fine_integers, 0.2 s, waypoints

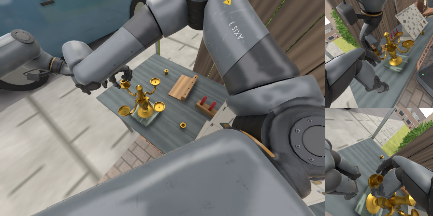R 541 3 208, -3 -3 -100, 60 -80 1, 47, tips 17 15 123, 26 78 124, 6 78 124, -13 40 67. L 554 129 205, -26 -19 -95, 0 98 -20, 67, tips 17 -5 124, 27 -88 125, 6 -88 125, -13 -41 67. Base. Head -23 59. Camera 113 -25 599, 47 -20 -86, -39 -92 0
54147,266,20798,29599,9798,-590,4693,1701,1491,12319,2643,7836,12411,560,7832,12447,-1310,4018,6664,55356,12908,20472,-391,-28700,2855,6713,1683,-462,12372,2733,-8823,12501,560,-8828,12472,-1313,-4054,6666,0,0,0,-4000,10323

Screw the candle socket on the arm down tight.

54062,170,20878,27434,14940,-534,4684,1731,1470,12314,2677,7793,12386,560,7825,12452,-1332,3999,6581,55289,12816,20531,-389,-28704,2842,6739,1715,-458,12377,2703,-8844,12500,560,-8814,12473,-1334,-4056,6584,3,0,-5,-3998,10323
